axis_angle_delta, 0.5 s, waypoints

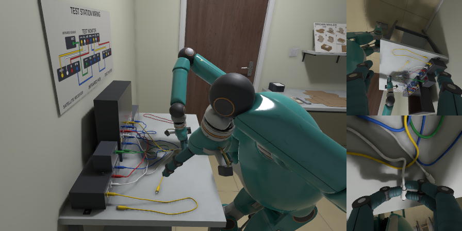R 340 -138 25, -21 -14 -97, -1 -99 15, 4, tips 0 -12 129, 12 9 130, -12 9 131. L 350 386 299, 12 -41 -90, 96 26 1, 126, tips 0 75 145, 12 -74 147, -12 -74 147. Base. Camera 418 820 613, -1 -92 -38, -100 0 4

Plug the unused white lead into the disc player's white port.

right position: 1.0 -2.8 3.5; rotation: 0.03 0.06 1.00 11.9; gripper: 0.0; thumb: 0.0 0.9 -0.5; index: 0.0 -0.6 -0.3; middle: 0.0 -0.9 -0.5
left position: 0.0 0.0 0.0
base: 0.0 0.0 0.0
